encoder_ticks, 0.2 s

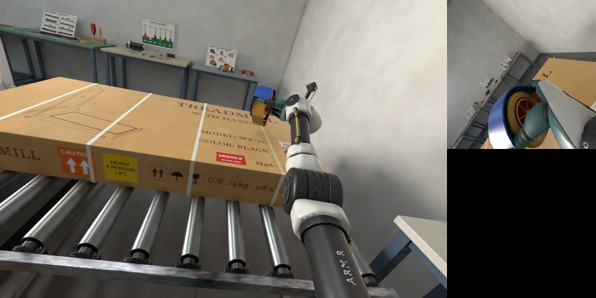R joints 98 50 30 47 -39 59, 684 -756 197, 97 24 -5, 23 -96 -14, 96, tips 17 -21 118, 21 111 119, 5 114 119, -13 119 113, -28 112 97. Torso joints 130. Base. Head -42 16. Camera 208 -69 383, 60 -64 -47, -64 -74 19
3167,2621,2386,2581,1602,2714,96,17,-21,118,21,111,119,5,114,119,-13,119,113,-28,112,97,130,0,0,2048,1569,2230

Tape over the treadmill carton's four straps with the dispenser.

3164,2622,2391,2581,1601,2718,96,17,4,125,20,93,123,5,103,120,-12,110,117,-28,112,97,130,43,-26,2066,1568,2230
